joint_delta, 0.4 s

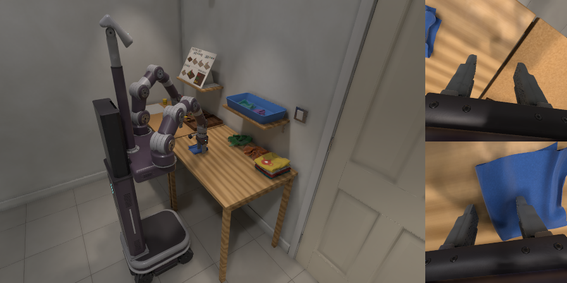R joints -34 48 28 68 5 33 29, 449 86 21, 0 6 -100, -1 100 6, 59. L joints 23 10 37 100 0 33 -3, 376 322 142, 0 -1 -100, -34 94 -1, 57. Torso joints 672. Base. Camera -294 -1190 951, 48 72 -50, 84 -54 2

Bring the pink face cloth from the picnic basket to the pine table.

R499505501497501495500500 B500500500
